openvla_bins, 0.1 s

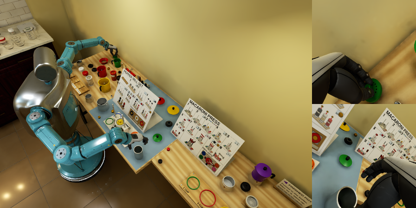R -113 249 1189, 0 66 75, 90 -32 28, 76, tips 15 1 125, 23 92 126, 6 92 125. L -425 -501 2007, 1 66 75, -77 48 -42, 5, tips 16 -37 124, 24 -57 126, 6 -57 125. Base. Camera 1199, 0 -67 -75

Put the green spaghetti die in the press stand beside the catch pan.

128 128 128 128 128 128 201 128 128 128 128 128 128 128 128 128 131 124 113 128 129 129 0 128 128 128 128 128 128 128 128 128 128 128 128
